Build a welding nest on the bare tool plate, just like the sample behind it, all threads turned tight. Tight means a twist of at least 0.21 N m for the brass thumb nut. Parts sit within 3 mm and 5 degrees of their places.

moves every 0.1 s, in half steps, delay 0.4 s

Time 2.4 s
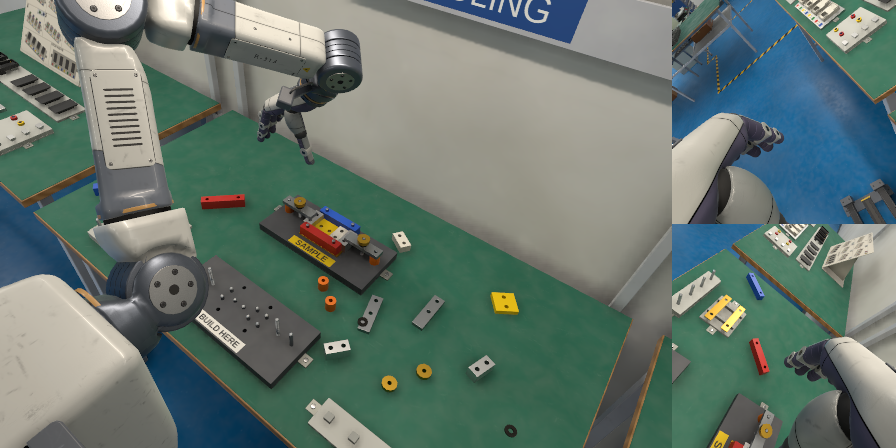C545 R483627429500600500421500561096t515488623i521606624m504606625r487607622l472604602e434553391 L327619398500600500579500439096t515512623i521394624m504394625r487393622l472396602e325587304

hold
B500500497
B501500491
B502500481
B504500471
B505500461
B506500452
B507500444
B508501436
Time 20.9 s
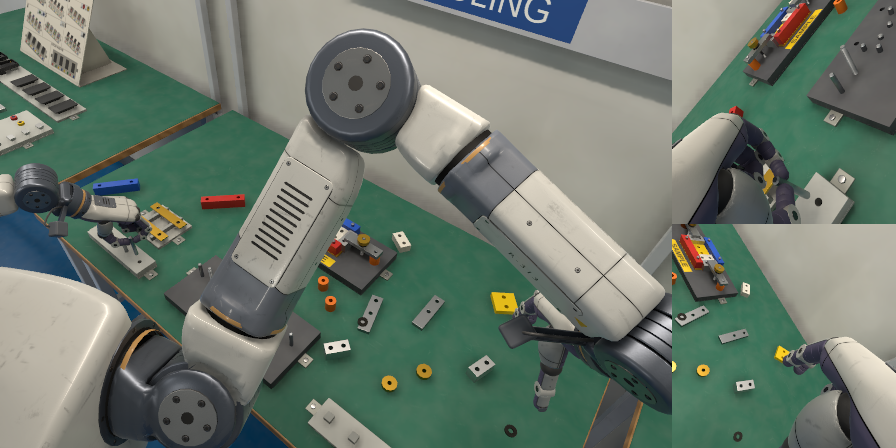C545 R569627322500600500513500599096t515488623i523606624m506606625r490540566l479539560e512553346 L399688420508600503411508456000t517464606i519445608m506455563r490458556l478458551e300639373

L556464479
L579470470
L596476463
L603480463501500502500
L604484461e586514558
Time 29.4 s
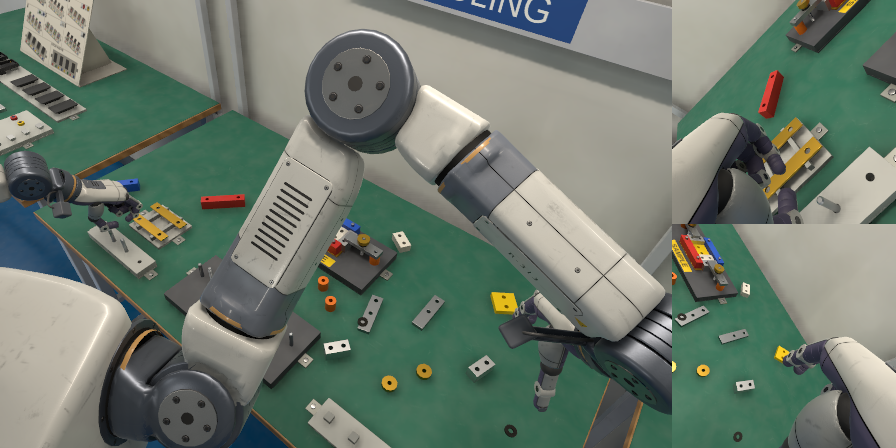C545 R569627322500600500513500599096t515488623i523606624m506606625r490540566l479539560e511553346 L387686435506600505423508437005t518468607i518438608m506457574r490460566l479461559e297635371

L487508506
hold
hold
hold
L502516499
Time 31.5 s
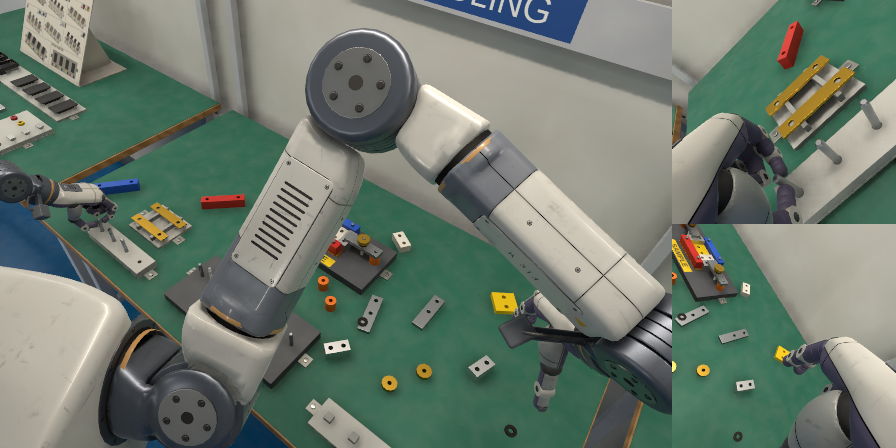C545 R569627322500600500513500599096t515488623i523606624m506606625r490540566l479539560e512553346 L369698444506600506426509434000t518464607i519442608m506457574r490460566l479461559e294636366

L500486500t500494497i501506497l501500497
L500488500i501505498m500500497r500500497
Lt500496499m500500497r500500497l501499497
Li501505498m500500497r500500497
Lt501495498m500500497r500500497l500500498
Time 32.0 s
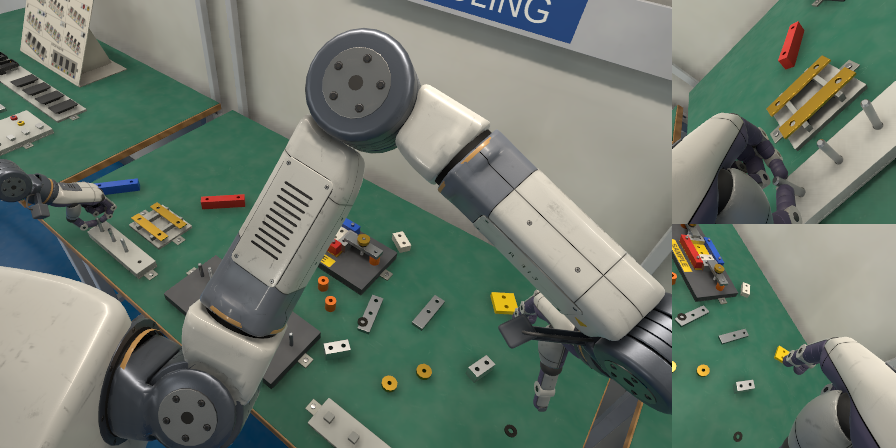C545 R569627322500600500513500599096t515488623i523606624m506606625r490540566l479539560e512553346 L369697444506600506426509434000t518464605i519445607m506457572r490460564l479461558e294636366

Lm500500497r500500497l500500498
L500492500
L500478500m500500497r500499498l500499498
L500464500
L502454499
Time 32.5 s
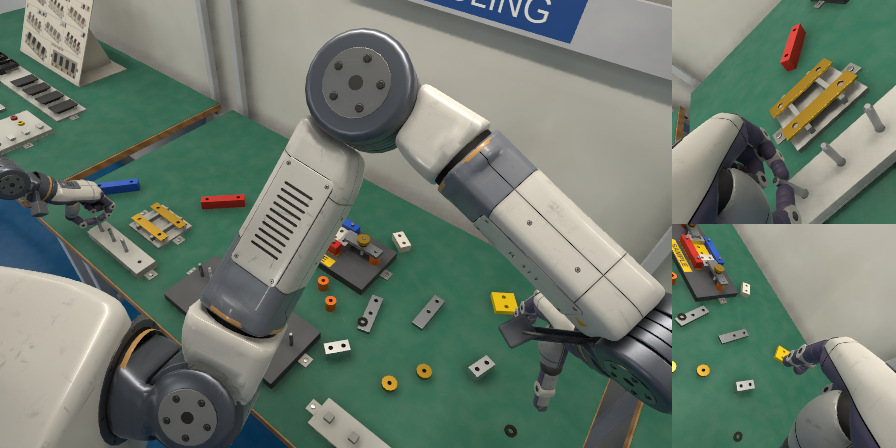C545 R569627322500600500513500599096t515488623i523606624m506606625r490540566l479539560e512553346 L369696444506600506426509434000t518464606i519446608m506457568r491460560l479460554e293636366

L500462500m500499498r499499499l500499499
L500478500
hold
Lm500499499r500499499
hold
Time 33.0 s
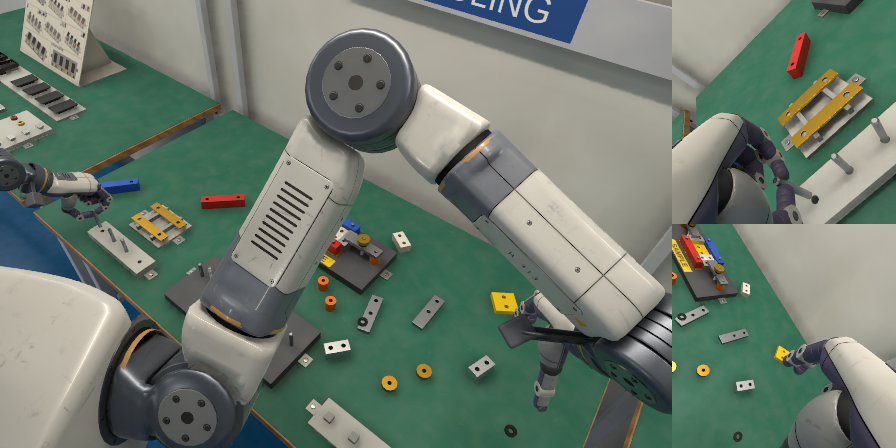C545 R569627322500600500513500599096t515488623i523606624m506606625r490540566l479539560e512553346 L369689444507600506426509434000t518464606i519446608m506457565r491459557l479459552e293634366

L500498500
L506480498
L515460494
L542450483
L571458469
L594472457e526498535
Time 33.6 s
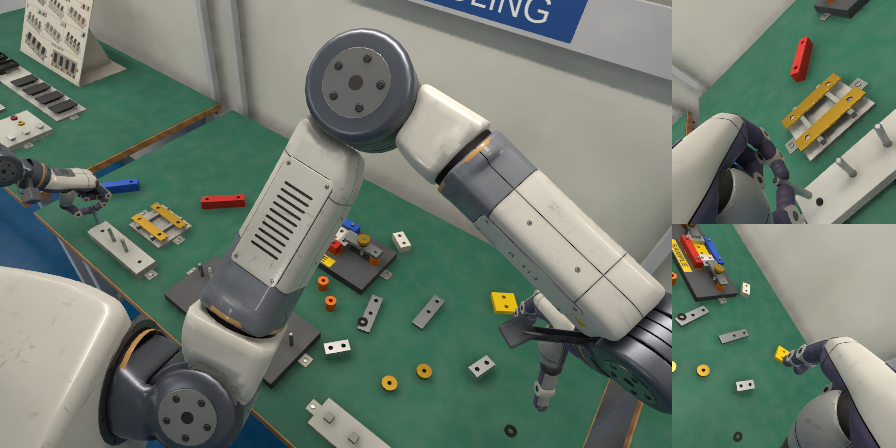C545 R569627322500600500513500599096t515488623i523606624m506606625r490540566l479539560e512553346 L369687444506600506426509434000t518464606i519446608m506455562r490458556l478459551e293633366

L602488454501500502500e533504541
L605498455
L607502454
L607502454
L607502454501502502500
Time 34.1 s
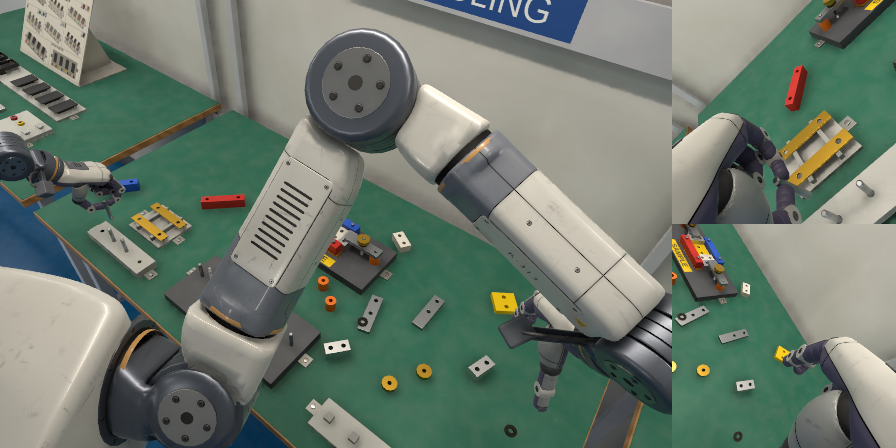C545 R569627322500600500513500599096t515488623i523606624m506606625r490540566l479539560e512553346 L386678437506600506426509434000t518464606i519446608m506455562r490458556l478459551e297632372

L605502452
L604502453e579518552
L607502451
L607500454501500502500
L608502453
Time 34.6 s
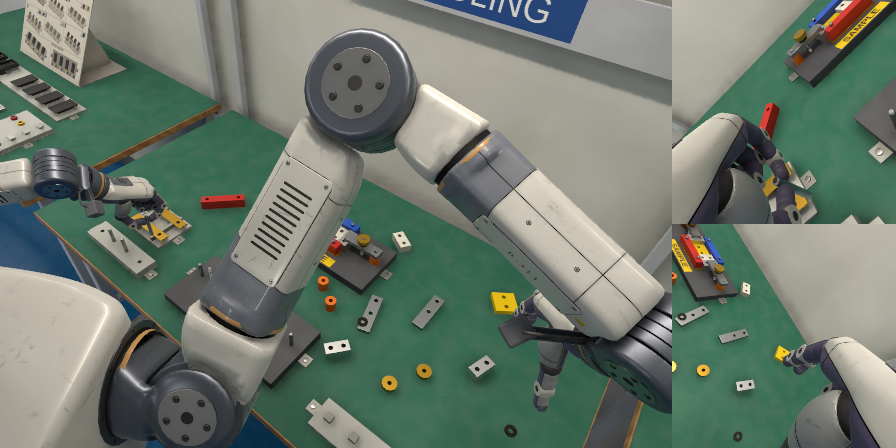C545 R569627322500600500513500599096t515488623i523606624m506606625r490540566l479539560e511553346 L412678425505600507425508434000t518464606i519446608m506455562r490458556l478459551e311638384

L605502455503500501500
L607506454e608516530
L604514453e608514523
L591532460501500502500
L577552464
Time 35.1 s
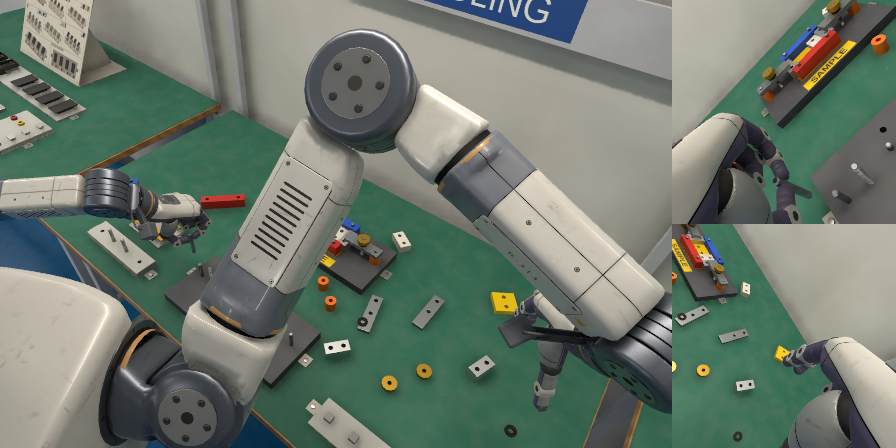C545 R569627322500600500513500599096t515488623i523606624m506606625r490540566l479539560e511553346 L436679415504600507425508434000t518464606i519446608m506455562r490458556l478459551e330642394

L550562478
L524560489
L505540497
hold
hold
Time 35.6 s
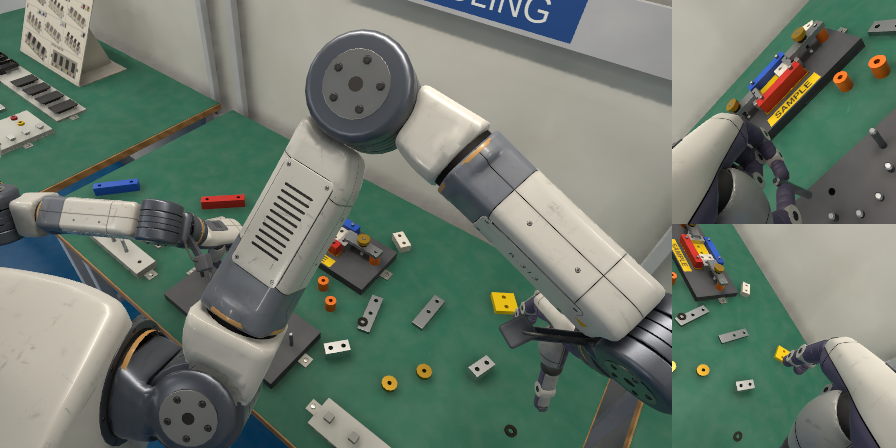C545 R569627322500600500513500599096t515488623i523606624m506606625r490540566l479539560e511553346 L459688404503600508425508435000t518464606i519446608m506455562r490458556l478459551e357649397

hold
hold
L502500499
hold
L501504502
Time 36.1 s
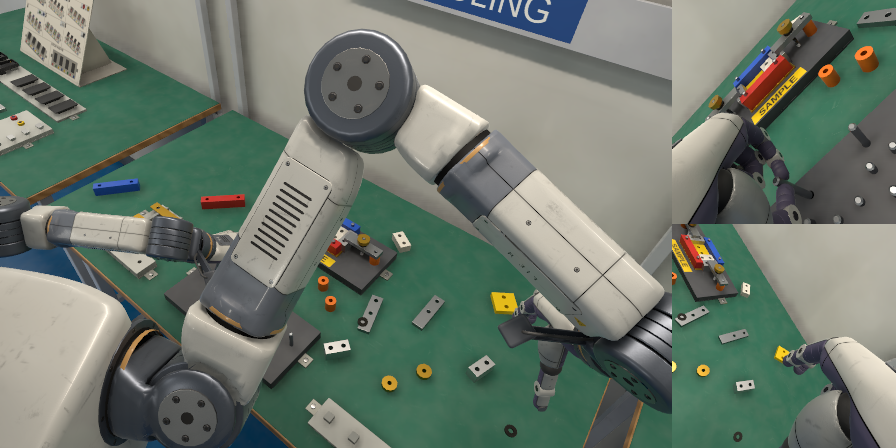C545 R569627322500600500513500599096t515488623i523606624m506606625r490540566l479539560e511553346 L460693404504600509425508435000t518464606i519446608m506455562r490458556l478459551e357652396

L501506504
L501508504
L501506502
L499506498
L499504498
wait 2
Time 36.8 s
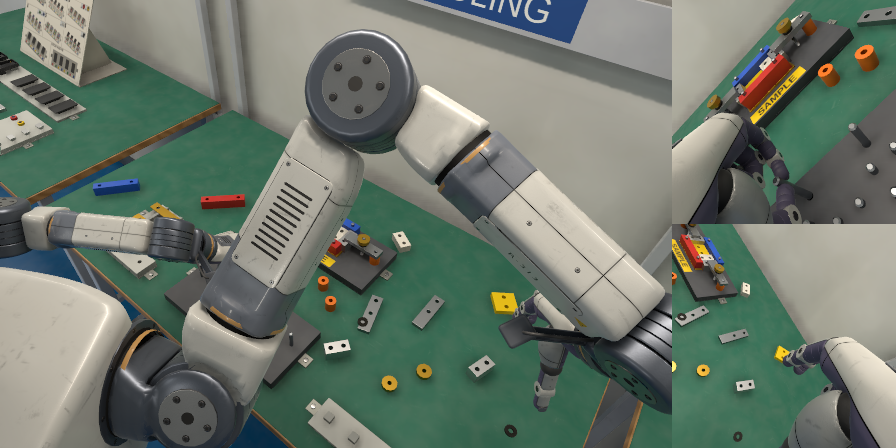C545 R569627322500600500513500599096t515488623i523606624m506606625r490540566l479539560e511553346 L460694404504600508425508435000t518464606i519446608m506455562r490458556l478459551e357653396

L500502500t501497499i500503499
L500500500t500500501i500501500
L500498500t500502500i500498500
L500494500t500505500i500496500
L500484500498500501500t499510500i499487500m500501503r500501502l500501502
L499474498497500502500t499512499i498482499m500501506r500503503l500501504
L498472489494500502500t499509500i498487499r500501506l500501503
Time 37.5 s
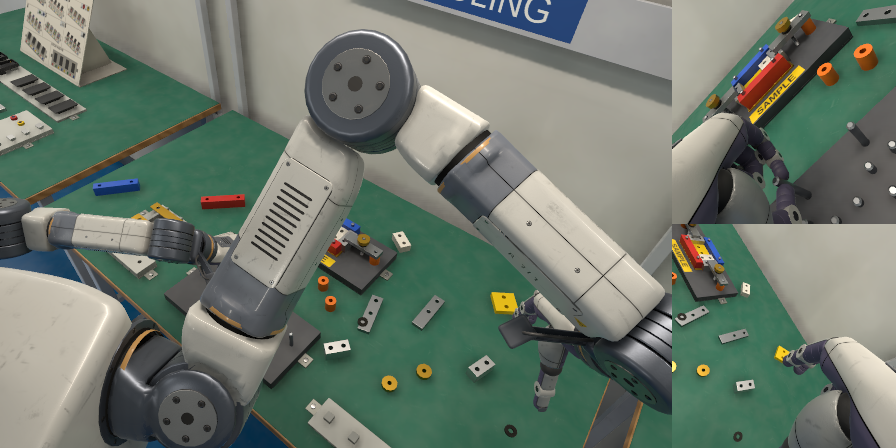C545 R569627322500600500513500599096t515488623i523606624m506606625r490540566l479539560e511553346 L460694404504600508425508435000t518465606i519445608m506455562r490458556l478459551e357653396

L494480480494500502500i498494500m500500506r500501504l501501505e500484507
L490492475492500503500t500502501m500500506r500500503e498490504
L489504476492500503500r500500502l501501504
L492516481492500503500r500500502l500500502
L497526488494500502500m500500501r500500502
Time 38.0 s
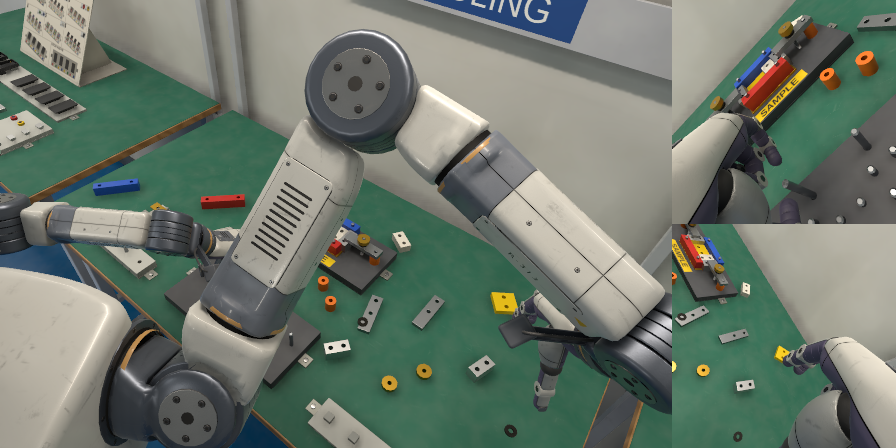C545 R569627322500600500513500599096t515488623i523606624m506606625r490540566l479539560e511553346 L460690403502600506425506434021t517478606i517428607m506456568r490460561l478460555e358651397

L499528496r500500502l500500501
L499526498
L498526501
L497528499
L497538499m500501502r500500501
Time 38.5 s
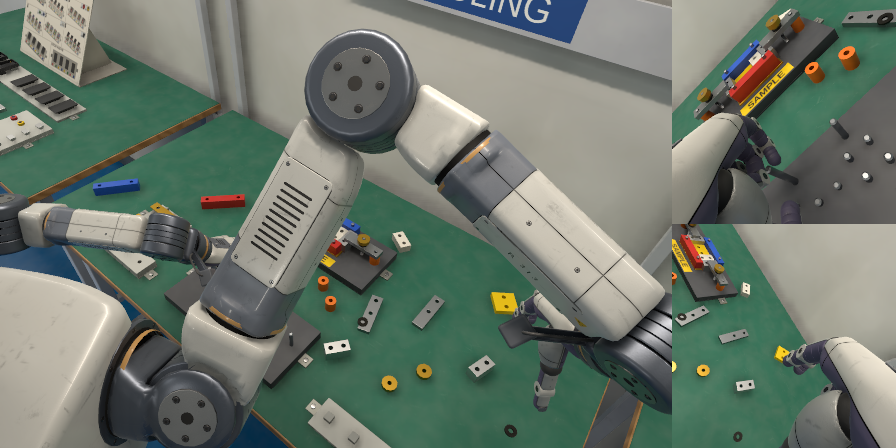C545 R569627322500600500513500599096t515488623i523606624m506606625r490540566l479539560e511553346 L458692398501600500425500434022t517479606i516427608m506456574r490460564l478461559e357651396

L497540499
L493550497496500505500
L492550498
L493542500m500500503
L493538500
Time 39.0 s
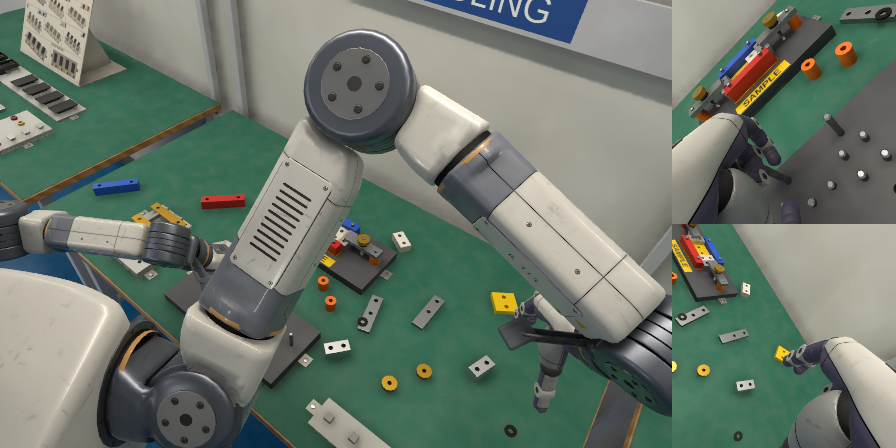C545 R569627322500600500513500599096t515488623i523606624m506606625r490540566l479539560e512553346 L459696398502600502425503434022t517479606i516427608m506457573r490460566l479461560e356654395

Lm499500504
hold
Lm499499505
L494526499493500505500t500489500i501511500m500499503
L499506498498500501500t500498499i501503499m500499502r500500499l500500499
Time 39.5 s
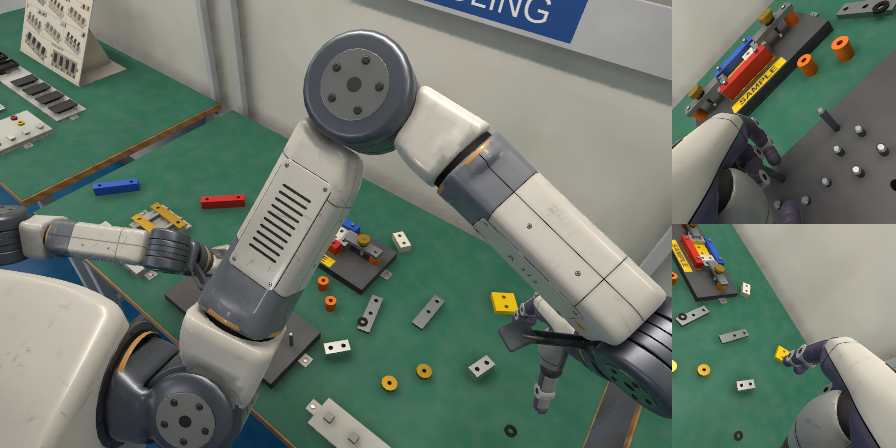C545 R569627322500600500513500599096t515488623i523606624m506606625r490540566l479539560e512553346 L459698398503600503424504435021t517479606i516427608m506457572r490460566l479461560e356656394

L498486501500500500500t500496499i501504498m501500498r500500497l500500497e497488507
L496466505t501496498i501503498l501500497
L477448513m500500497r500500497l501499497
L451448524m500500497r500500497l501499497
L424458535t500499502i500503502m500500503r500500503l500500503
L410472545499500498500t500499502m500500504l500501504e402468492
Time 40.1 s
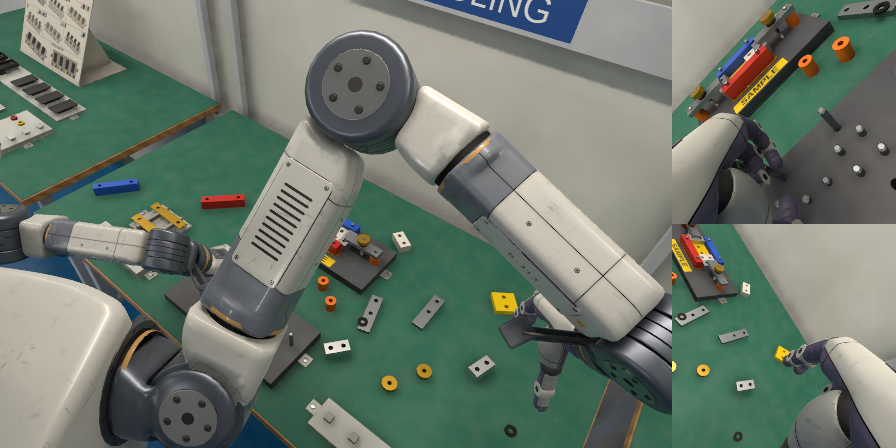C545 R569627323500600500513500599096t515488623i523606624m506606625r490540566l479539560e511553346 L458697398503600504424505435014t517474606i518433606m506456572r490460564l478461558e356656394

L403484547t500501501i500500501e394470483
L400490549501500497500t500497499i500503499m500500499r500499499l500500499e394472473
L401492546t500499500i499500500m500500501r500499500l500500501
L401494546502500499500l500500501
L399494547t500501501i500499501l500500501
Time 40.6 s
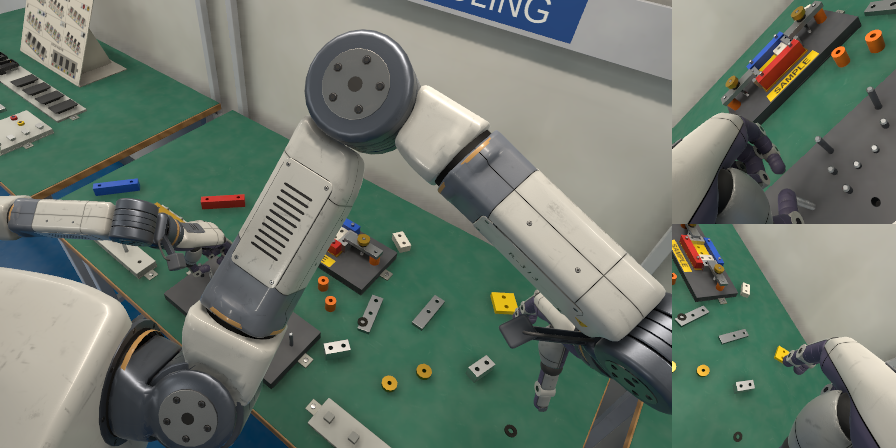C545 R569627323500600500513500599096t515488623i523606624m506606625r490540566l479539560e511553346 L441686407504600504425505435006t518469606i518438608m506457574r490460566l479461559e337646395

L399496547502500499500
L398494550
L400494549e425466450
L400494549499498498500e436464452
L402494548501498497500
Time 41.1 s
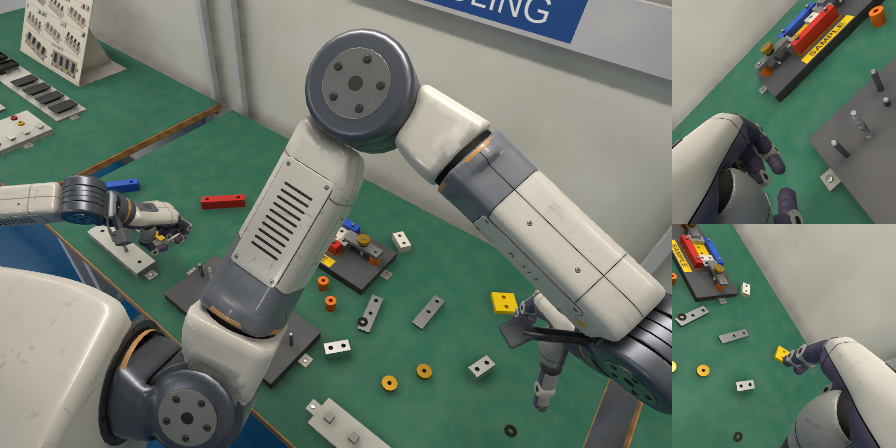C545 R569627322500600500513500599096t515488623i523606624m506606625r490540566l479539560e512553346 L419685417505600505424506435006t518468607i518437608m506457574r490459566l479461560e318642387

L403500547
L405506545
L418520539
L442536528
L469538514
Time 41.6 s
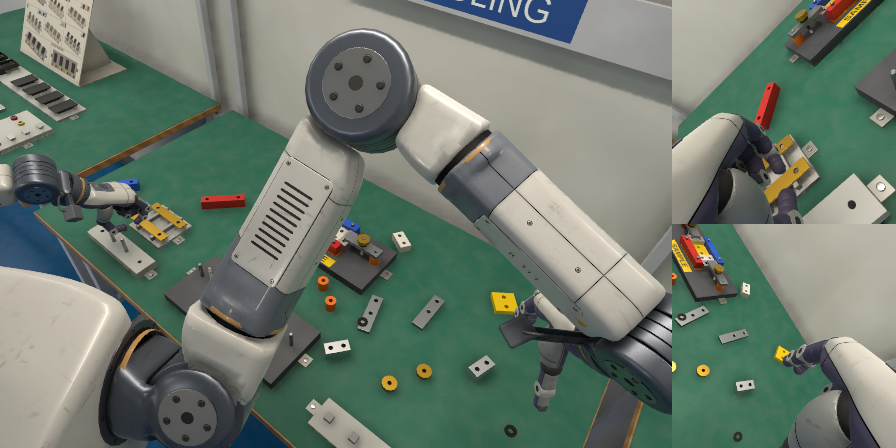C545 R569627322500600500513500599096t515488623i523606624m506606625r490540566l479539560e512553346 L394683429506600505425508434006t518468607i518437608m506457574r490459566l479461560e300634375

L489522505
L498506501
hold
hold
hold
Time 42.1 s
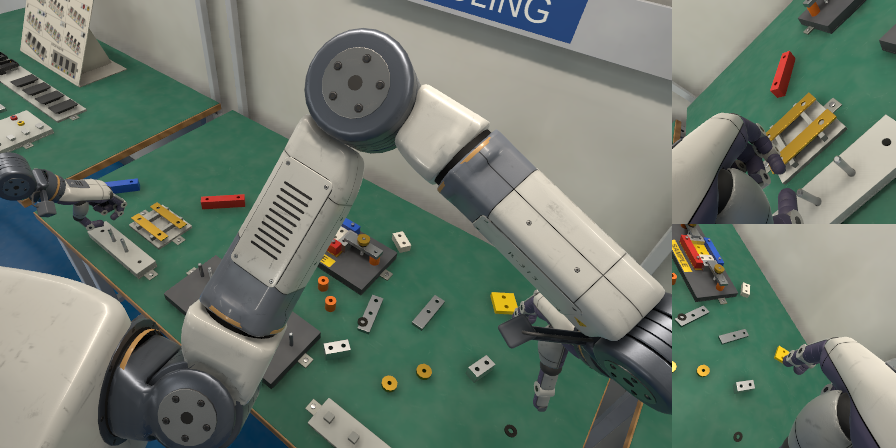C545 R569627323500600500513500599096t515488623i523606624m506606625r490540566l479539560e512553346 L379690437507600505425508434006t518468607i518437608m506457574r490459566l479461560e294633367

L502514499
L501526497
L501532497
L499528498
L500526500
L500522500
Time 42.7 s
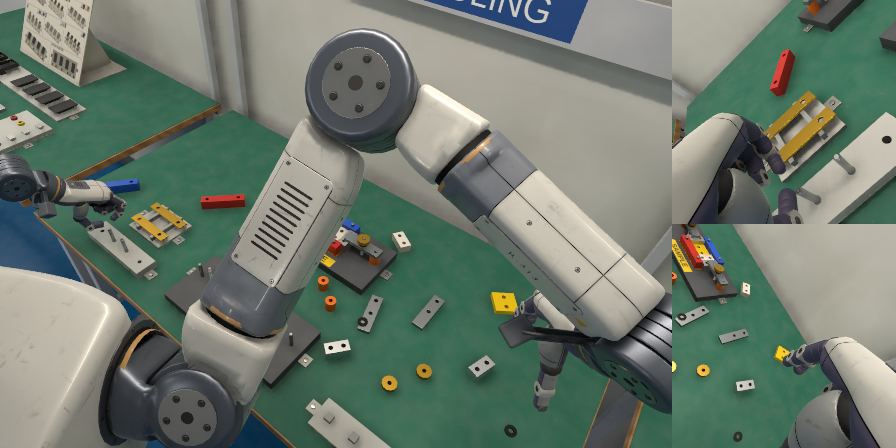C545 R569627322500600500513500599096t515488623i523606624m506606625r490540566l479539560e512553346 L379690437506600506425509434006t518468607i518437608m506457574r490459566l479461560e294633368

L500514500
L500506500
hold
hold
L498502501502500499500t500495500i501506500
